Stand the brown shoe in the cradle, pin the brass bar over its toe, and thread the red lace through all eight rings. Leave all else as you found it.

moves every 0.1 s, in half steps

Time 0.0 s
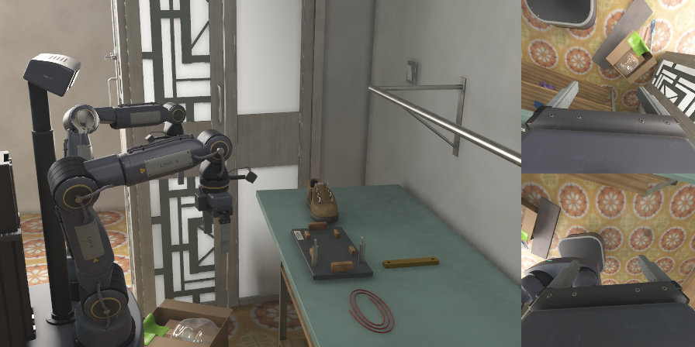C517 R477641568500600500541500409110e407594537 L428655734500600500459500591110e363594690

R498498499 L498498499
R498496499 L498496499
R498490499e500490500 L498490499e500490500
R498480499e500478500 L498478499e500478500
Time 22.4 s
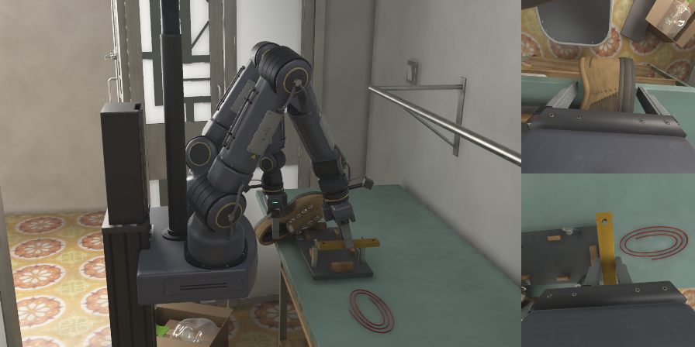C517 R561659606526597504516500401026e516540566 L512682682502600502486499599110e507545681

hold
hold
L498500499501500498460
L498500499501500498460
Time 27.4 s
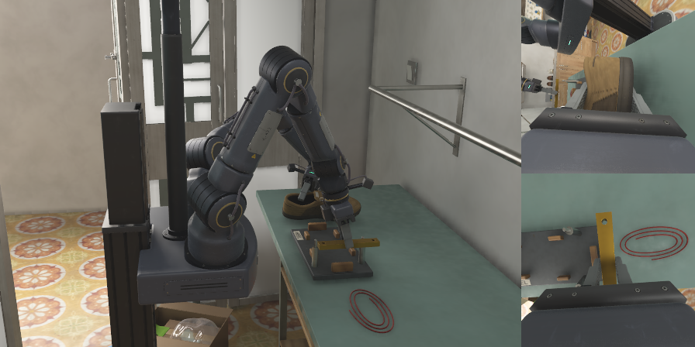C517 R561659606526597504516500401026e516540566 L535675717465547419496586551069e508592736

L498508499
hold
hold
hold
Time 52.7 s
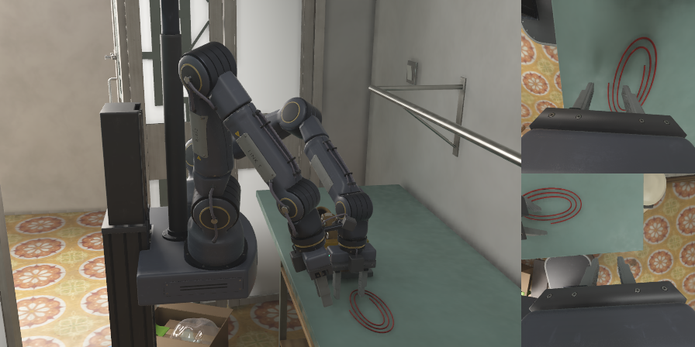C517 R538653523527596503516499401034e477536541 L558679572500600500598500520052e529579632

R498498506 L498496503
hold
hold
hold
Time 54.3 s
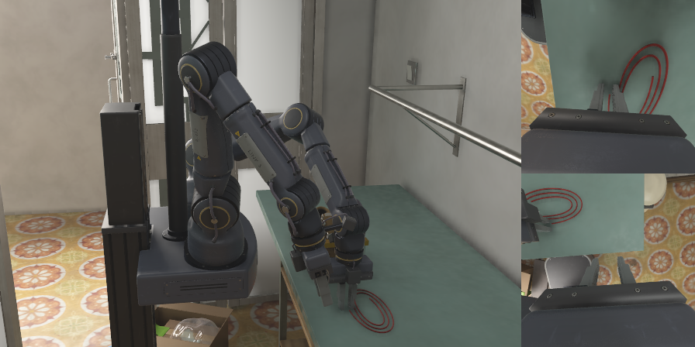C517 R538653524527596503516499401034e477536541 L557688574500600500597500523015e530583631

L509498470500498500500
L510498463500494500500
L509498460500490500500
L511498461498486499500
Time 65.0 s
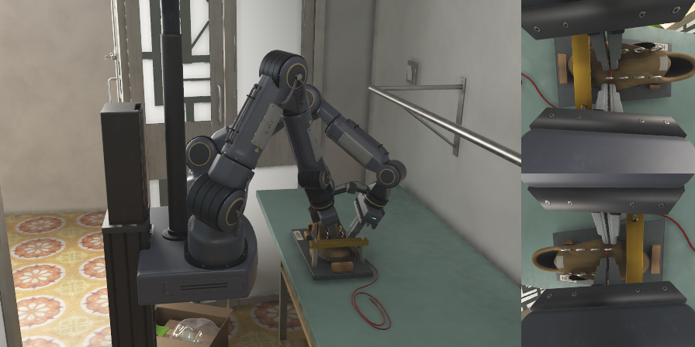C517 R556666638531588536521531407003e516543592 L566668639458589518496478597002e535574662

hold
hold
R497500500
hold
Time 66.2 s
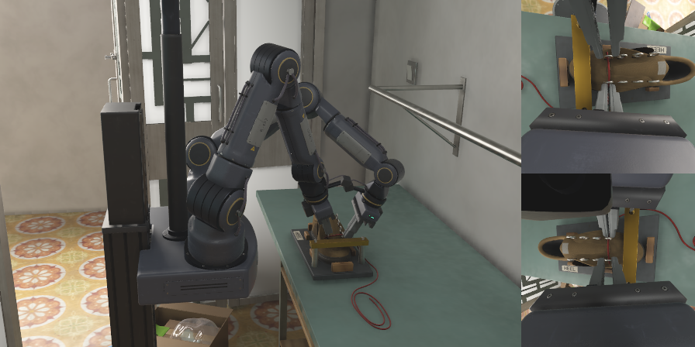C517 R551661634529588537524531408013e510539585 L565667638457589518496478597002e534573663

R467496488
R479498495500498500500
hold
hold
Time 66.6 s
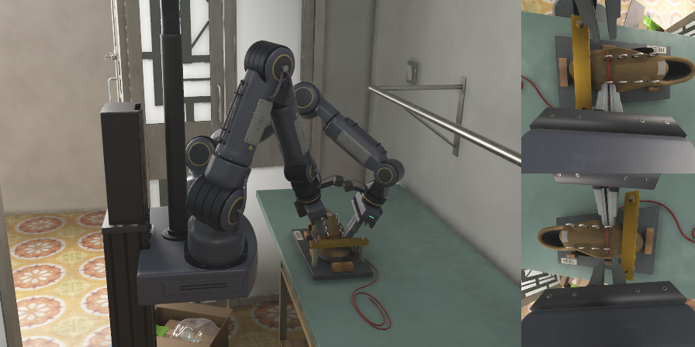C517 R545660633528588538526531408013e508538584 L565667638457589518496478597002e534573663

hold
hold
hold
R498500499
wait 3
R499506502499500504500
R501512506497500510500
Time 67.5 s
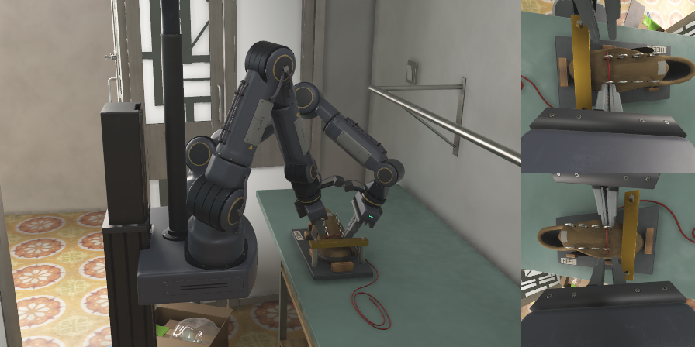C517 R545661633527589537526531408013e509538584 L565667638457589518496478597002e534573663

R504518508496502516500
R505520511496502519500
R503522510497502518500
R504520508496500512500
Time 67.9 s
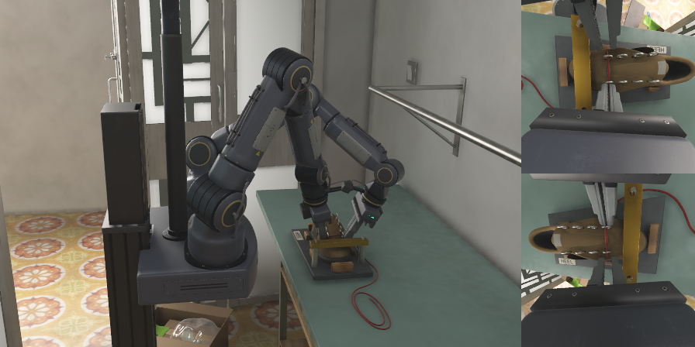C517 R547665635517592535521531407013e519542580 L565667638457589518496478597002e534573663

R503518507
R503514507
R499510504
hold
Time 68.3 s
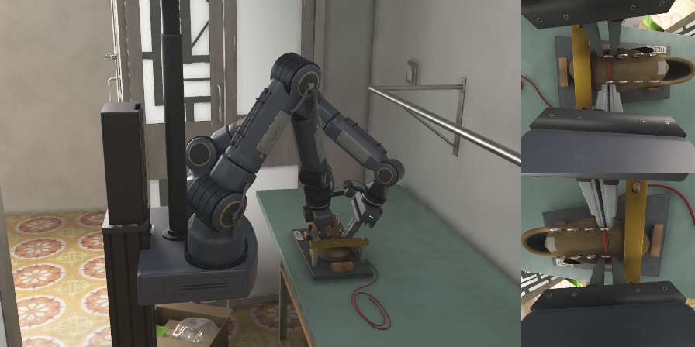C517 R548668636514593534520531407013e522545582 L565667638457589518496478597002e534573663

hold
R498498499500500500487
hold
R499498502
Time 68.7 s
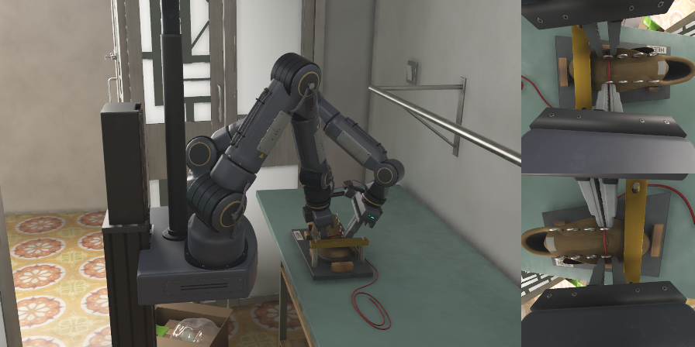C517 R548668636514593534520531407012e523545582 L565667638457589518496478597002e534573663

hold
hold
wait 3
L497498500498500499514
hold
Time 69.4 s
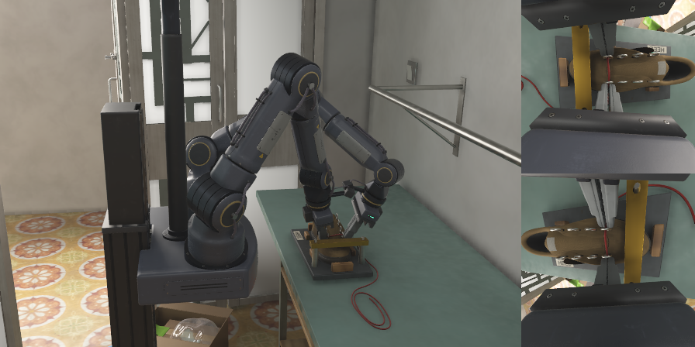C517 R548668636514593534520531407001e522545582 L565667639458589518496478598002e534572663

hold
hold
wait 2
R491496499500502500500 L500494497498498499500
R476490495500504503500 L502482497494496498500
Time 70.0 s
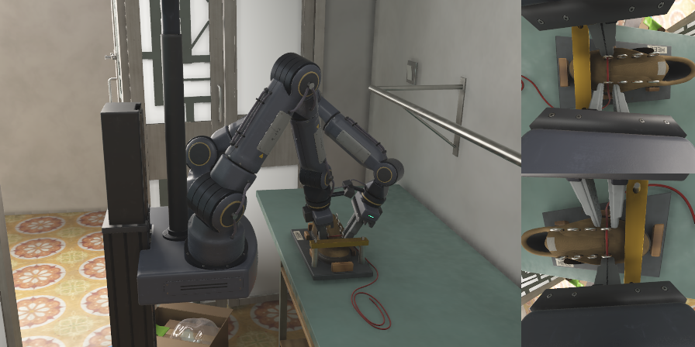C517 R548668636514593534520531407001e522545582 L565667638458589518496479598016e534572663

R459478495500508503500 L501468496486492495500
R446466493498512503500 L497458493479488495500
R436456493498514503500 L484456491473484493500
R431454493499516504500 L466466496471484492500
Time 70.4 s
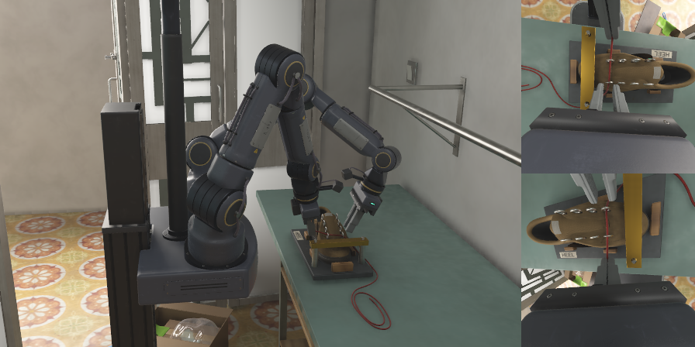C517 R538662635515594532512530406001e512539582 L564660637460592502487492599016e530566671

R430452492499516504500 L448474497470482491500
R430452492498516503500 L437480499470482491500
R437456492498514503500e435480463 L432482498469482492500
R449464493499512504500 L431484500467482491500
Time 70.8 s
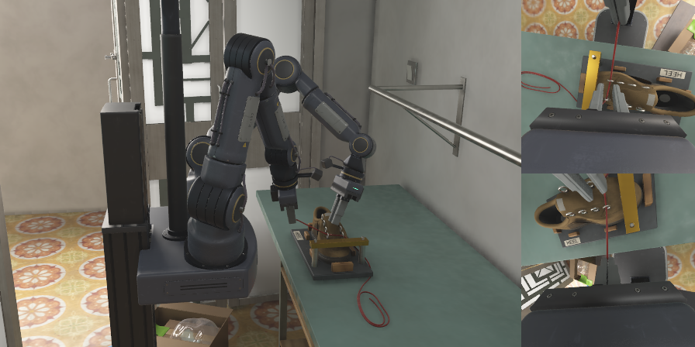C517 R524653633516594530501530405001e495533576 L553656637467592478475514596016e519556685

R465476494500508503500 L432484498467482491500
R482488497 L434482499470482491500
L444484499475486494500e446484558
L460488501481490496500
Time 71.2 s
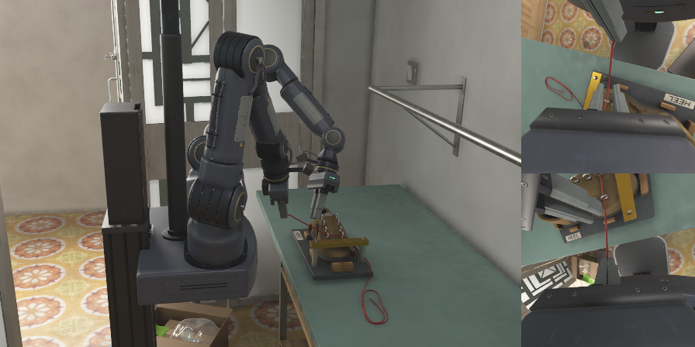C517 R519649632516594529497530405001e491532572 L540653637477586456466535587016e507550698

L476492500488494496500
hold
hold
L498500499
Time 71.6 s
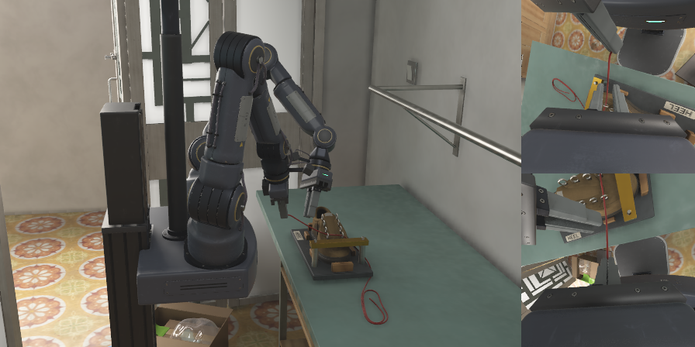C517 R520650632516594529497530405001e491532572 L537652637479584450464541584016e503550701

hold
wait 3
L498500496
hold
hold
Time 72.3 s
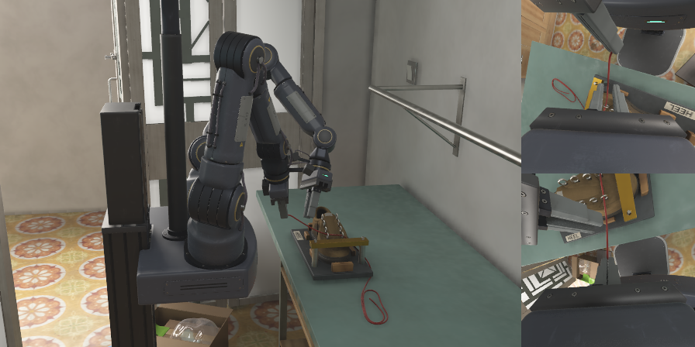C517 R520650632516594529497530405001e491532572 L537652637479584450464541584016e504550701

hold
L496508492499496504500
L493520485497494508500
L491526481497496508500
L490522486
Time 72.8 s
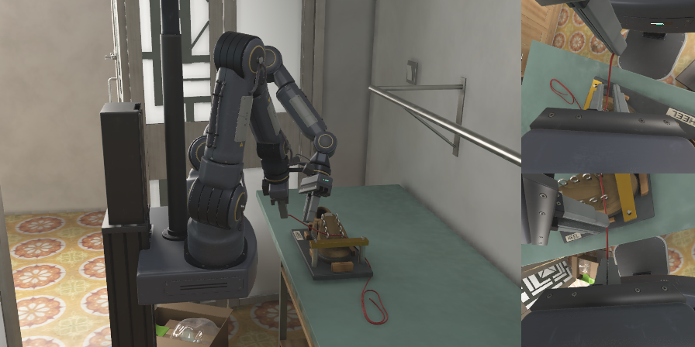C517 R520650632516594529497530405001e491532572 L536655634477583449460540583016e507552701

L494512491
hold
L498500499
L498500499500500500484
hold
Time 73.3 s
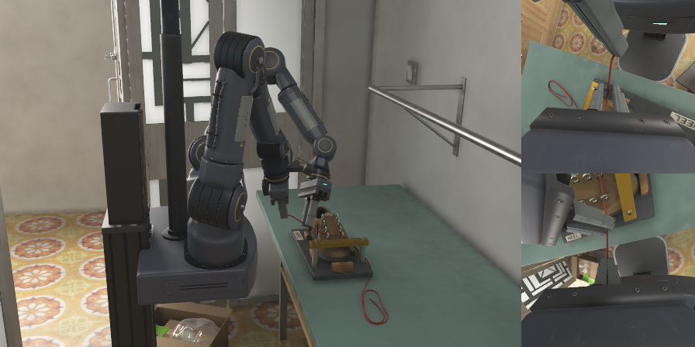C517 R520650632516594529497530405001e491532572 L535657633477582449460540582016e509553701

hold
hold
hold
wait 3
R497500500500500500513
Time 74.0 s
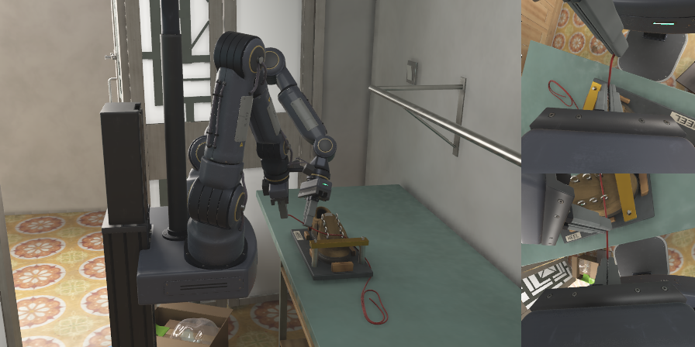C517 R520650632516594529497530405001e491532572 L535657633477582449460540582002e509553701

hold
hold
hold
hold
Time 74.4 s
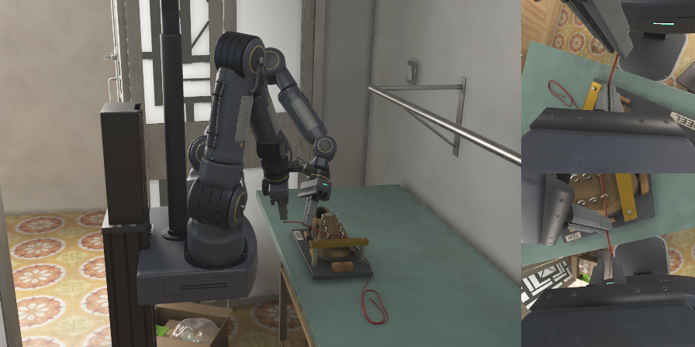C517 R519650633515594529497530405014e492532572 L535657633477582449460540582002e509553701

hold
R500498497498498499520 L497498505501502498500
R501498491498492499500 L494498515503508495500
R502500487498482496500 L488498531506518492500
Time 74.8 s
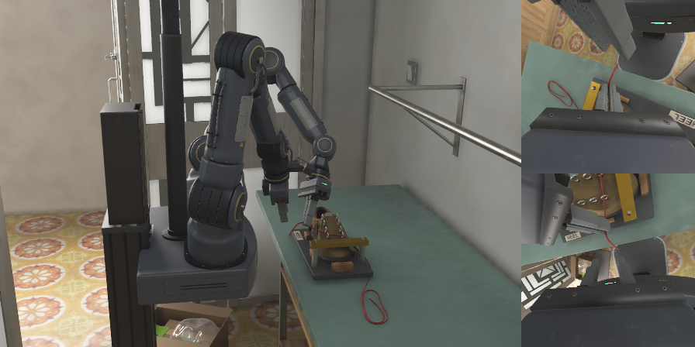C517 R520650632516595529498529404033e492532571 L535657634477583449461540583002e508552701

R504500478498470496500 L479498546508526489500
R503500475496464495500 L476496557509532487500
R505500472496462495500 L475496563510536485500
R507500476496462495500 L477496563510536485500
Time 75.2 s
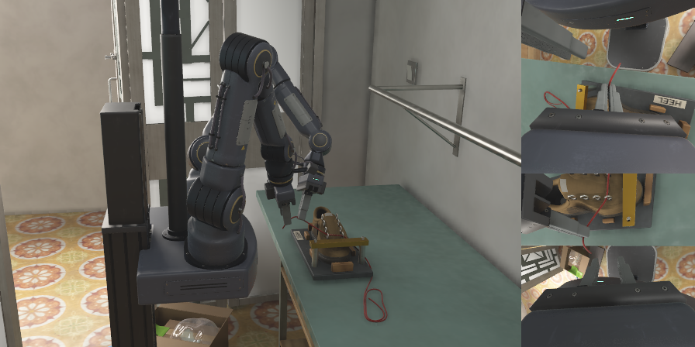C517 R521650627512595530522527406034e496533565 L531656645475588460485537591002e502549703

R510500475496460495500 L475496563512536487500
R510500475499460494500 L476496564511538488500
R512500477499460494500 L476496564510538490500
R514500478499460494500 L476496564510538490500
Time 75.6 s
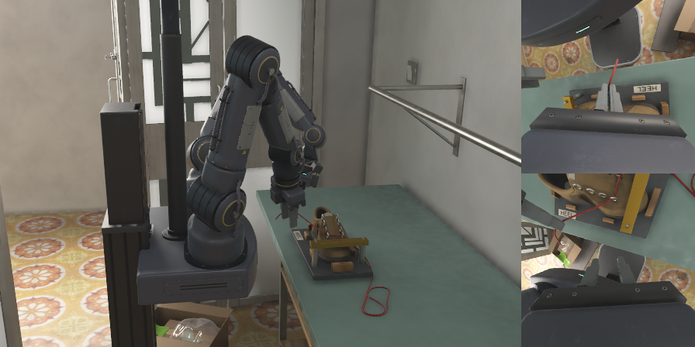C517 R523650623507595531545525414034e499534558 L527656657474592471509532594002e495546704

R514500480499460494500 L477496563511538491500
R516500482500460493500 L476496564510538493500
R517500483500460493500 L477494563511538495500
R516498484500462493500 L477494563511538495500
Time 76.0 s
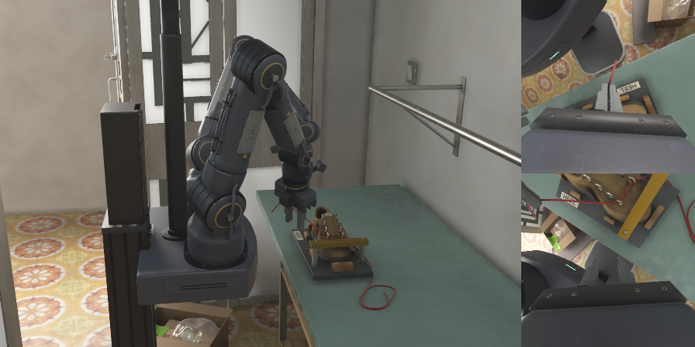C517 R526650619502595532569522431034e503536554 L523655670474595484536524590002e488544705

R518498486500462493500 L477494563510538497500
R519498487500460493500 L476496564511538498500
R518500488502460494500 L479494564510538500500
R520500490503460492500 L480494562510540500500
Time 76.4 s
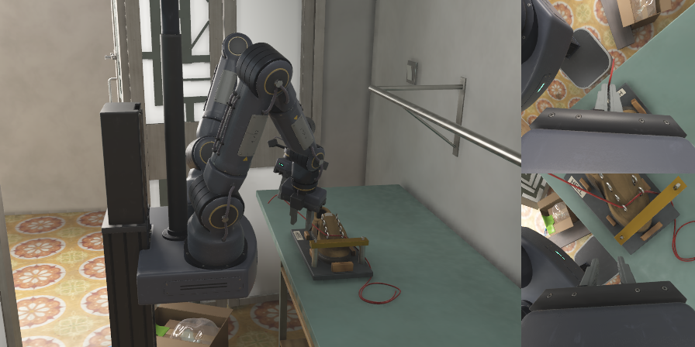C517 R531650616497595532588518455034e506538550 L518654685474597500562517577002e483542705

R519500491503462492500 L479494561510540503500
R520500492503462492500 L477494563512540504500
R521500495505462493500 L480494562509538504500
R522500496505460493500 L482494556509538504500
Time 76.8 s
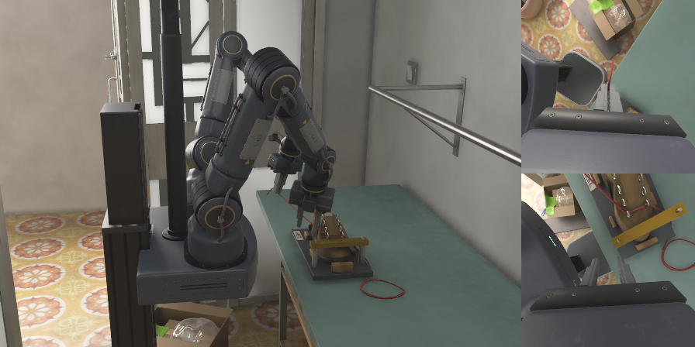C517 R535650615492594534597515481034e510540548 L515653698474595514581514558002e478541705

R524500497506460492500 L482494546509540504500
R523500499506460492500 L488494523508538503500
R522500501506462492500 L496496499504534498500
R520502502506462492500 L503498472501534496500
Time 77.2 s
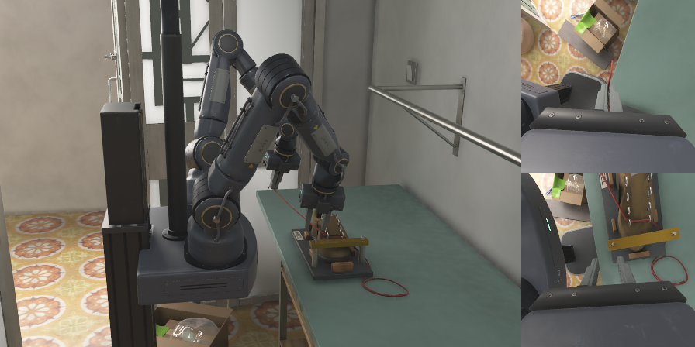C517 R540650615488593534599509510034e515543546 L512652704478594525593513535002e475540704

R519502504507462493500 L508500451499536494500
R521502505507462493500 L511500437497538493500
R523500506509462491500 L513500431499538492500
R521500508509462491500 L513500433499538492500
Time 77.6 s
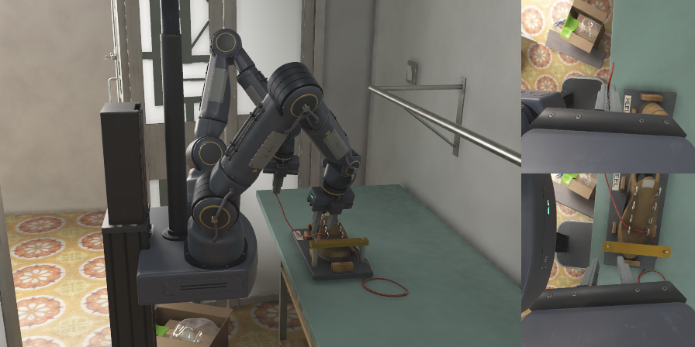C517 R545651616483592535593503536034e521547545 L515653692489595529599508509002e476539702

R522502511509462491500 L515502432499540492500
R521502515509462491500 L515502434500538493500
R520504517510464493500 L515502437503538492500
R519504518510462493500 L516502440505540493500e546508491
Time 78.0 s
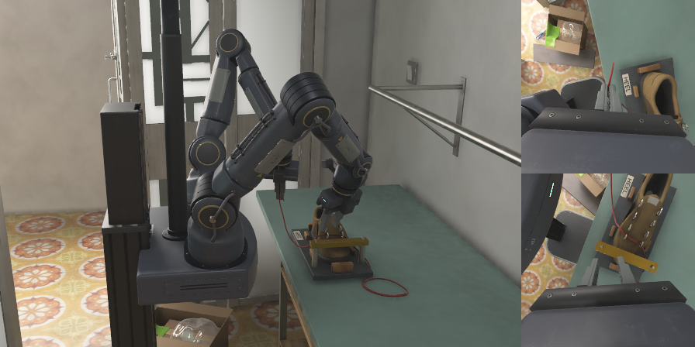C517 R550652619479591536580495560034e528552544 L518653679503595531598503482002e482539700

R517504517510462493500 L516502440506540495500
R518502520511462491500 L518502441506540495500
R516504522511464491500 L516504443507538493500
R517504524513464492500 L517504446509538494500
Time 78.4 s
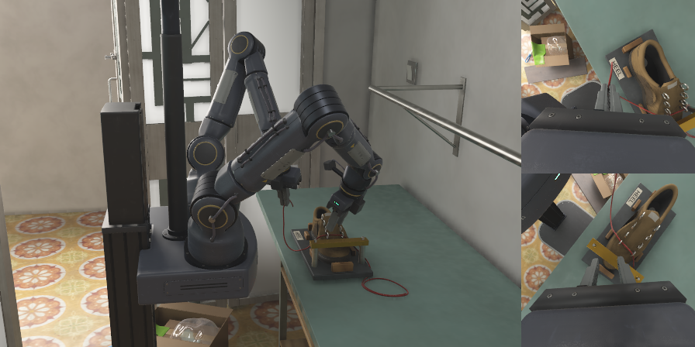C517 R554653622474589536561486578034e535558544 L522654667516593533590501455002e492541696

R515506528513464492500 L516504447512538494500
R513506529514464490500 L517502448512538494500
R512506531514464490500 L519502450513538495500
R511506533514464490500 L519504452515536496500
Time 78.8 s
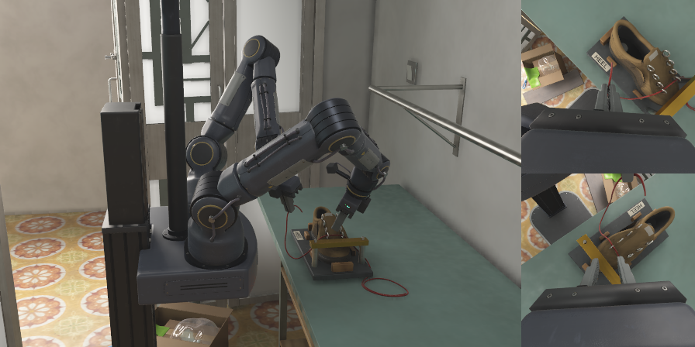C517 R557654628470588538538475589034e542565546 L525654656528589535574503433002e503543687

R512506535513464492500 L518506454516536494500
R509508536514464490500 L517506456516536494500
R508508537516466492500 L519504457518536496500
R504506532513472492500 L519504460520534497500
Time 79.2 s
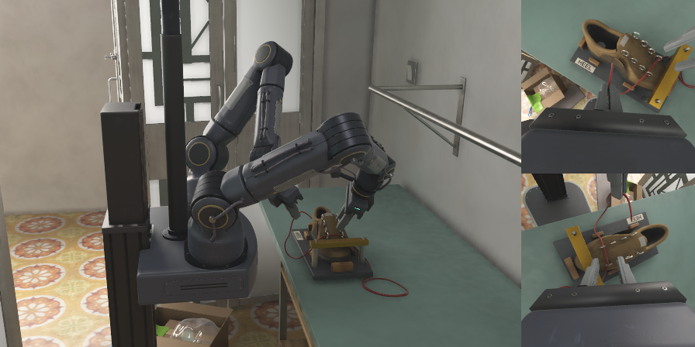C517 R559656635465586538513464592034e548573549 L530656647540584537556510417002e511547676

R503504527509478494500 L518506461521534495500
R501502516505486496500 L514506466518528496500
R500500507 L510504475512522497500
L508502486507514497500
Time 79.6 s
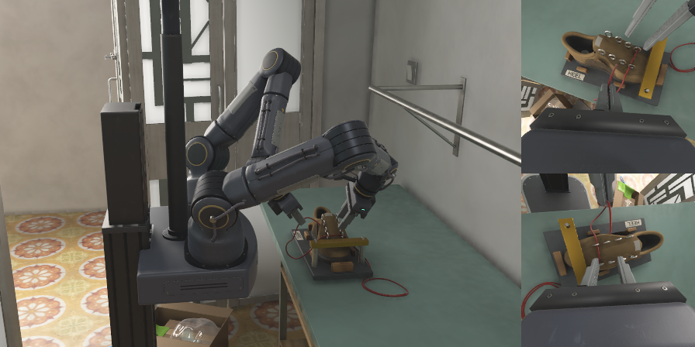C517 R560656639463585538501460592034e551577552 L533657640550578538538519410002e516550665

L502500494
hold
hold
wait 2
L497500500502500501500
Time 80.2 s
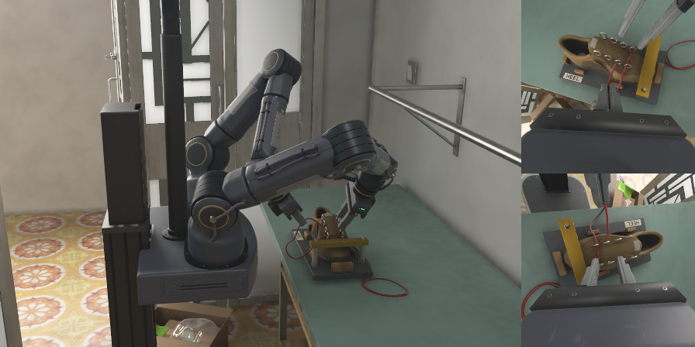C517 R560656639463585538502460592034e551576552 L534657639551577537536520409002e516551664

hold
hold
L499498502
hold
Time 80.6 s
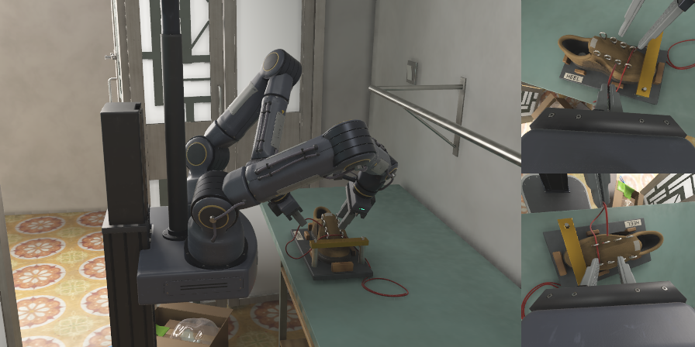C517 R560656639463585538502460592034e551576552 L534657639551577538536521409002e516551664

hold
hold
hold
hold
L502504501498506499500
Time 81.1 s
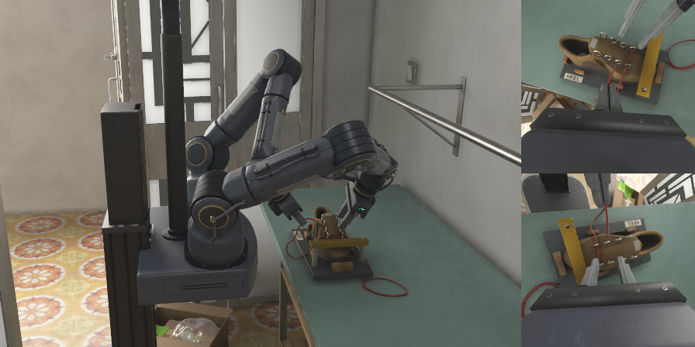C517 R560656639463585538502460592034e551576552 L534657639551577538536521409002e516551664

L507510505498510499500
L510512507500510500500
L511510505500508500500
L512508504
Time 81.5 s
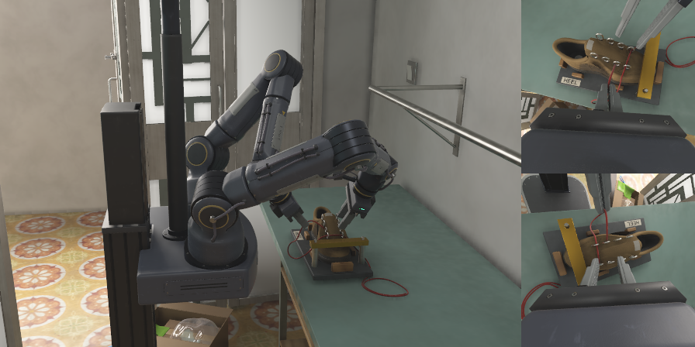C517 R560656639463585538502460592034e551576552 L535659640553577535531521407002e517552665

L510508503
L506514502499500504500
L500520500499500512500
L499530502497500518500e523522524
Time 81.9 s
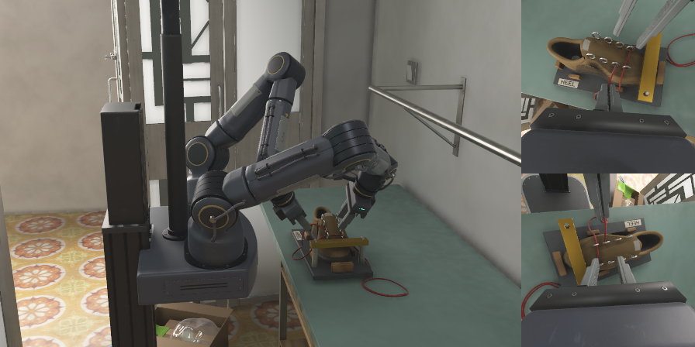C517 R560656639463585538502460592034e551576552 L537662641551579534529521407002e519553666

L502538501495500524500e525526530
L511534505495500524500
L521522505496500519500
L524504505498500513500
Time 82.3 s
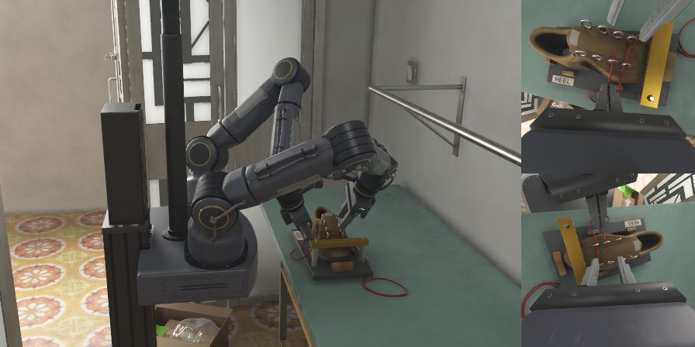C517 R560656639463585538502460592034e550577552 L539668641539586532525523406002e523558672

L522490504498500506500
L513488502
L504494501
hold
hold
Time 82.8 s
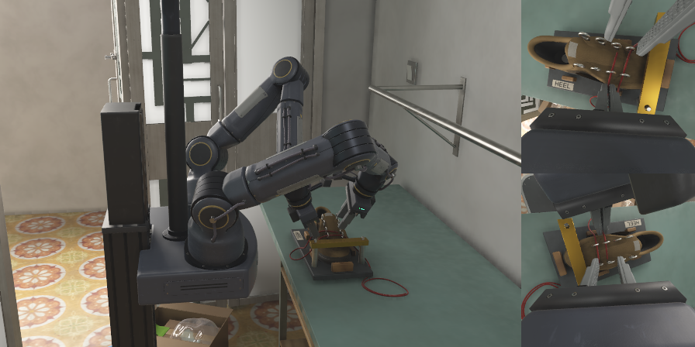C517 R560656639463585538502460592034e550577552 L543668642535588531525523406002e523557675

hold
R490510503497498500479
R480520508493496500500
R473526510491494499500
R475524511493494500500
